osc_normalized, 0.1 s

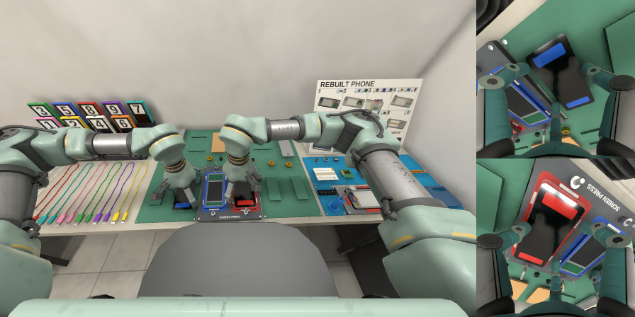R 399 -1 41, 0 0 -100, -4 100 -1, 88, tips 0 -52 147, 45 27 147, -45 26 146. L 390 177 20, 1 0 -100, -4 100 0, 92, tips 0 54 147, 47 -27 147, -47 -27 146. Base. Head 0 48. Camera 105 1 517, 67 0 -75, 0 -100 0

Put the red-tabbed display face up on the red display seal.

[-0.005, -0.001, 0.026, 0.000, 0.000, 0.000, -0.25, 0.000, 0.000, 0.000, 0.000, 0.000, 0.000, 0.000, 0.000, 0.000, 0.000, 0.000, 0.000, 0.000, 0.000, 0.000, -0.29, 0.000, 0.000, 0.000, 0.000, 0.000, 0.000, 0.000, 0.000, 0.000, 0.000, 0.000, 0.000, 0.000, 0.000]
